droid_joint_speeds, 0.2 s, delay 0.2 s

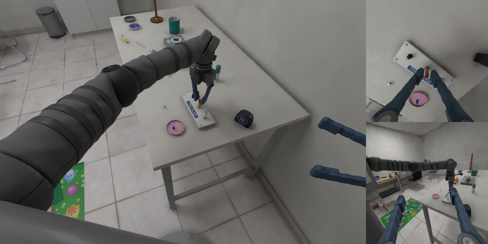R joints -10 28 35 130 -94 101 -80, 355 -243 297, 33 94 -9, 94 -33 1, 124. L joints 75 4 -77 43 -143 106 156, 676 55 70, 0 0 -100, -48 -88 0, 19. Camera 94 15 640, 61 12 -79, 20 -98 0

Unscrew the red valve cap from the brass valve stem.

[0.00, 0.00, 0.00, 0.00, 0.00, 0.00, 0.00, 0.00, 0.10, 0.00, -0.27, -0.02, 0.32, -0.14, -1.98, 0.85]
